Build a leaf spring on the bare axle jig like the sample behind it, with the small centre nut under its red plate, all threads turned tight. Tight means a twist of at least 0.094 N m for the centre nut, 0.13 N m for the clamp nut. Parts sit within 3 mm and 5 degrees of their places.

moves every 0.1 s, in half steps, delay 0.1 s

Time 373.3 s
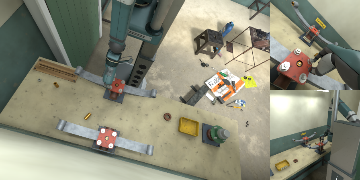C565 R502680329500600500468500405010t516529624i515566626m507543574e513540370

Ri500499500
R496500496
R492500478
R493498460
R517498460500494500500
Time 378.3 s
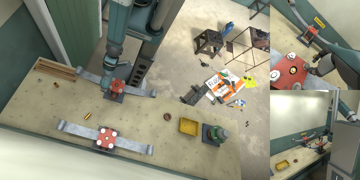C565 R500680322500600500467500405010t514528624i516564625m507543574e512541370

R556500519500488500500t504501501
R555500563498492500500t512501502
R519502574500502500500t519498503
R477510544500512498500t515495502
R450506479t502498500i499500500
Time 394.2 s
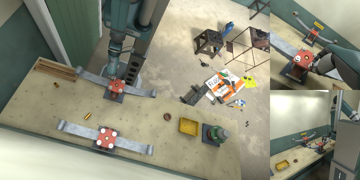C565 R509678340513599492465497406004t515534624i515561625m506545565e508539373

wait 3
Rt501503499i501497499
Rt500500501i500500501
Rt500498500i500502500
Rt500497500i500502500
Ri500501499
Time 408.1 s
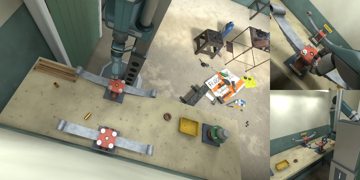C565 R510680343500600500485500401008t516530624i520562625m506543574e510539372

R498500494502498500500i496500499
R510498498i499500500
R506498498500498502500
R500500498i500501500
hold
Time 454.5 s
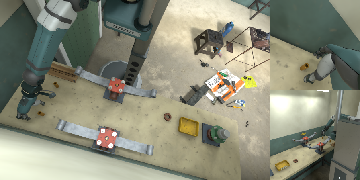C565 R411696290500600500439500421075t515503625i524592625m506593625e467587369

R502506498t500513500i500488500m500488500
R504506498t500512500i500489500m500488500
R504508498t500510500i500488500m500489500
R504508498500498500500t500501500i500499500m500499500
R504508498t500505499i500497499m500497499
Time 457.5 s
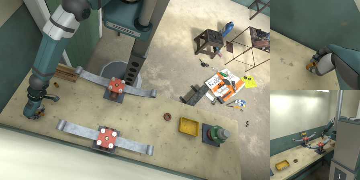C565 R413706289500600500440500420013t515532624i524559625m507559625e467597368

R500484502t501508498
R504474506496506498500
R508464514490514494500t500508498
R516462526482530486500
R523464538474542480500t500510497i499494498m500495498
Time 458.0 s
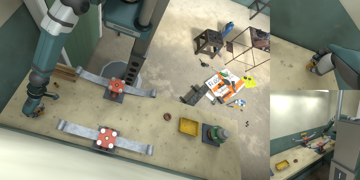C565 R414701291503600495434498425012t516532624i524559625m506559625e467590369

R525466542470546477500t500511497m500494498
R525466542468548477500t501512497i499494498
R525464540466548475500m500494497
R525464540466546473500
R523464538466544473500
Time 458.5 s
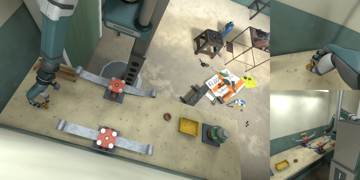C565 R421691300515592463409498459011t515533624i524559625m506559625e468573372

R523464538464544473500
R523464538463544471500
R523464538463542471500
R521464536461542471500
R521466536461540469500
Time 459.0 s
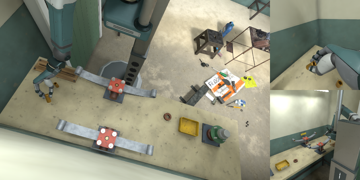C565 R427681308514570430401515495011t515533624i524559625m506559625e469562375

R523466536461538469500
R523464538459538469500
R525464538457536467500
R523466538457536467500
R525468538457534465500
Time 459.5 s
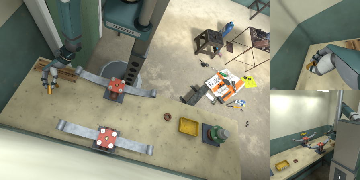C565 R432670317501537407412544517011t515533624i524559625m506559625e471556378

R525470538457532465500
R525472536459528467500
R523476532461524471500
R518482524472518477500
R512488516482512484500
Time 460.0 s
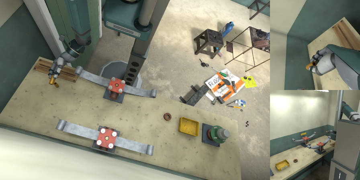C565 R437662326482505402434573516011t515533624i524559625m506559625e472553378

hold
R502498502496502498500
hold
hold
R500498500
R500492500e500492500
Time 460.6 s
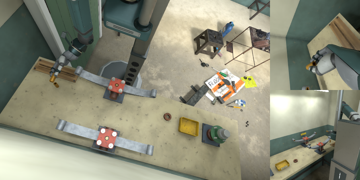C565 R438661328478500402438577514011t515533624i524559625m506559625e473552378

R500480500e500480500
R502466500e500466500
R502454500e502454502
R500446500e504446504
R500448500e502448504
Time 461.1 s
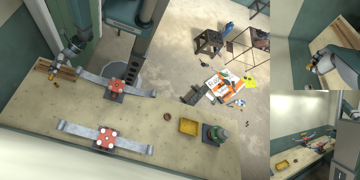C565 R438654327478500402438577514011t515533624i524559625m506559625e473546379

R500454502e500454502
R500456500e500458500
R500458500e500458500
R500458500e500458500
R500458500e500458500
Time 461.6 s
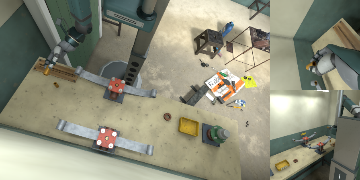C565 R438642327478500402438577514011t515533624i524559625m506559625e474533379

R500460500e500460498
R500460500e500460498
R500460500e500460498
R500458500e500458500
R502464502e498464498
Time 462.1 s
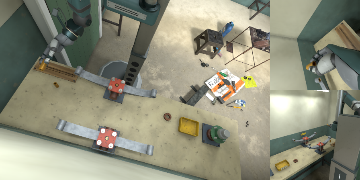C565 R438631327478500402438577514011t515533624i524559625m506559625e474523379

R502476502e496476494
hold
hold
R500500500
hold
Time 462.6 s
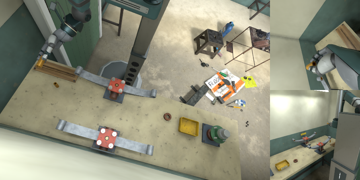C565 R438626328478500402438577514011t515533624i524559625m506559625e473518378

Rt500512496m500495498
R500502502
R502514510500502498500
R506532522498504494500
R511558538496508492500
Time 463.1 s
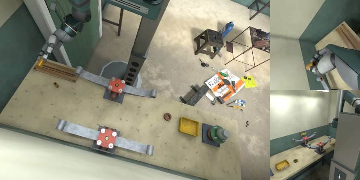C565 R438627328478500402438578514011t515533624i524559625m506559625e473519378

R513574552496510492500
R515580564498510492500
R519580570498510494500
R523578574500508498500
R527576576500508500500
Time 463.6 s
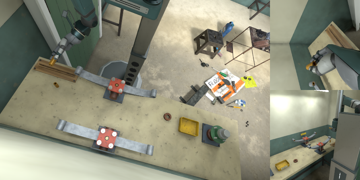C565 R441645342470499404445582516011t515533624i524559625m506559625e465537374

R531574573502506502500
R537572573502504504500
R543570569504502506500
R553566561504498508500
R565560543504490508500
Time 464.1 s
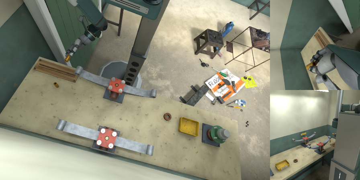C565 R450665360467500406444580520011t515533624i524559625m506559625e460564375

R568548523502486506500
R556530499502486504500
R536512487500488502500
hold
R506500496
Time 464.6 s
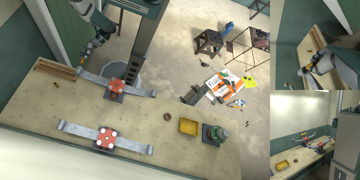C565 R464675365476500403438577515011t515533624i524559625m506559625e466581373

hold
hold
hold
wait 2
R498498494498502492500
R498498488498504484500t502511497i498493498m500494498
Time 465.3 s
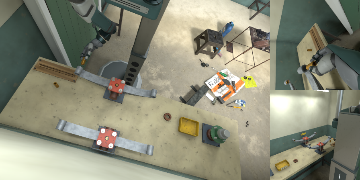C565 R465675364477500403438577514011t515533624i524559625m506559625e467581372

R498496484496506480500
R496496482496506480500
R496498482
R496500484500500496500
R496500486
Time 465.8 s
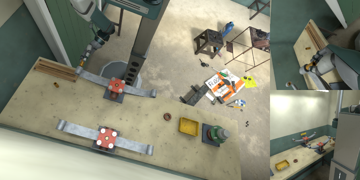C565 R464675360473501404450586514012t515533624i523559625m507559625e468575370

R496498488500498500500
R496498484
R496500480500498500500
R494500476500498500500
R496498478500498500500
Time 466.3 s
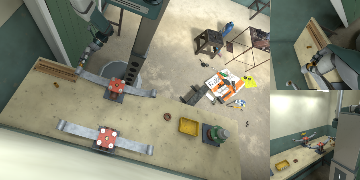C565 R463675356475501403450586514012t515533624i523559625m507559625e469573368

R498498488
hold
R500498500500500500500
hold
hold
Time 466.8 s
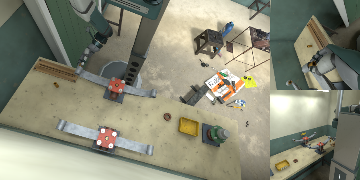C565 R462675354476501403450586513012t515533624i524559626m507559625e470571368

Rt500506499i500497499m500497499
Rt501500500i500499500m500499500
Rt500498500i500502500m500502500
Rt500496500i499504500m500504500
Rt500493500i500508500m500508500
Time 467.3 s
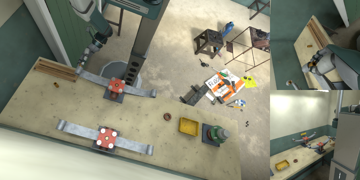C565 R462675354476501403450586513015t515531624i524561626m507561626e470571368

R500500500t500495500i500508500m500508500
Ri500504500
Rm500501500
Rm500499500
hold
R502500506
R504500514500502500500
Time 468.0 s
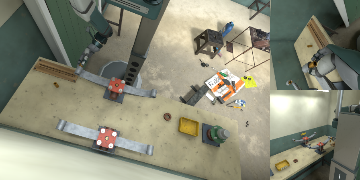C565 R462675353476501403450586513028t515525624i523568626m507569626e470571368

R506500524
R506500528500504500500
R506500528t500505500i500494500m500494500
R506500526500502502500
R504500516t500505500i500493500m500494500
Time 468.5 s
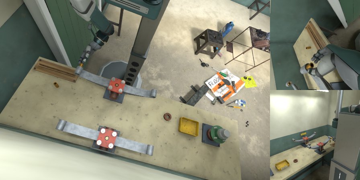C565 R464675359474501404451586514026t515526624i524567626m507567626e468574369

R502502504500498504500t500504500i500493500m500494500
R500502498500498504500t500504500i500493500m500494500
Rt500504500i500493499m500494499
Rt500505500i500493499m500494499
R500500500t500505500m500494500
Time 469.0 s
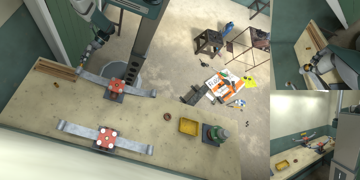C565 R464675360474501403448584514008t515534624i524555626m507557626e468576370

R498500496t500505500i500497500m500495500
R496500490498498502500t500505500
R496500484t500505500
R496500482500498500500t500504499i499498499m499498499
R496500482t500507497i499496498m499497498
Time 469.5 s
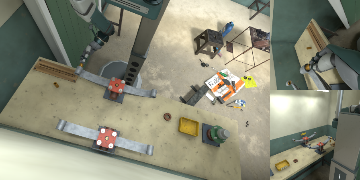C565 R463675359475500403447584513000t516540625i524551626m507551625e469576369

R496500480500498500500t500504498i500498499m500498499
R496500480500498500500
R496498482500498500500t500505498i499497499m500498499
R498498486t500506498m499497499
hold
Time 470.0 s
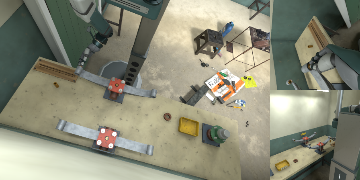C565 R462675354477500403448584512000t515541624i524550625m507550625e470573368

R502500504
R504500516
R504500522500502500500
R506500524500502500500t500503499i500498499m500499499
R504500520500502500500
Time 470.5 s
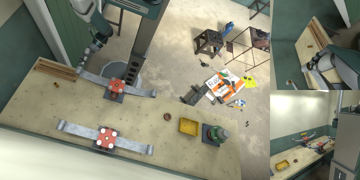C565 R463675355476500403448584513000t515542624i524550625m506549625e469574368

hold
Ri499499500
hold
Ri499498500
hold
hold
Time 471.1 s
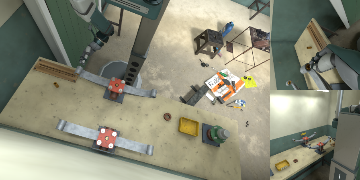C565 R463675358475500403448584513000t515541624i524550625m506550625e469575369

R500500494
R498500488500498500500
R496500484
R494500482500498500500
R494498482
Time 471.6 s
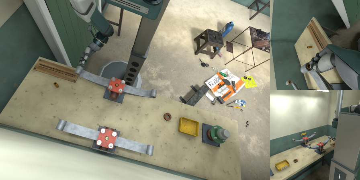C565 R463675356476500403448584513000t515541624i524550626m506550625e469574369

R496498484500498500500
hold
hold
R502500510
R506500520500502500500
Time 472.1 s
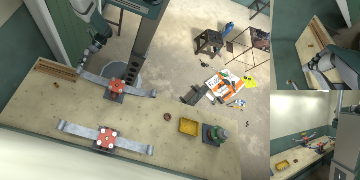C565 R462675353477500403447584512000t515541624i524550626m506550625e470572368

R508500526
R506500526500502500500
R504500516500502500500
hold
hold
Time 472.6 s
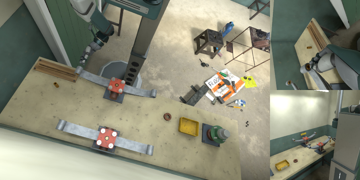C565 R463675358475500403448584513000t515541624i524550626m506550625e469575369

R500500500
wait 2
R498500504506498506500t500501500i500500499m501501500
R494498506514494512500t500493500i501507500m501509501
R488496510524488522500t500485500i501515501m500517501
R484496514533482529500t500483500i500517501m500519500
